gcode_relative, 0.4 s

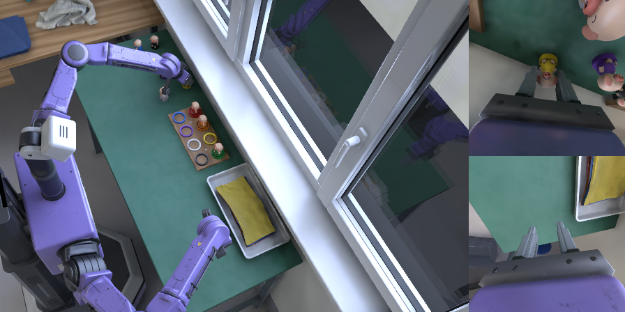R 469 -289 872, 14 2 -99, 99 10 14, 40. L 638 468 785, 45 24 -86, -48 88 -1, 39. Base. Camera 167 -734 2410, 28 42 -86, 92 -38 11

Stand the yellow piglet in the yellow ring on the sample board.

T2 G91 G1 X-8.7 Y-6.0 Z15.8 A0.0 B0.0 C0.0 S34.8
